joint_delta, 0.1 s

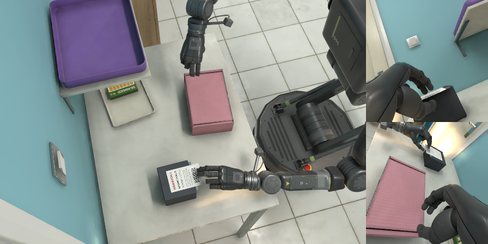R joints 110 37 -104 82 115 -51 -25, 586 -112 148, 0 -1 -100, 46 89 0, 28, tips 15 25 124, 24 69 125, 6 68 125, -10 41 66, -21 39 59. L joints 27 30 -15 85 -26 7 69, 668 258 79, 83 -35 -44, -47 1 -88, 18, tips 15 -30 124, 23 -63 126, 6 -63 125, -10 -40 66, -21 -39 60. Torso joints 202. Base. Camera 809 612 1249, -10 -43 -90, -97 25 -2

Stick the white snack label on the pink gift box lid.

R500500500501500500501499t500502500i500499500m500499500r499500500l500500500 L522493492473500507498492t500496500i500506500m500505500l499500500 B500500500
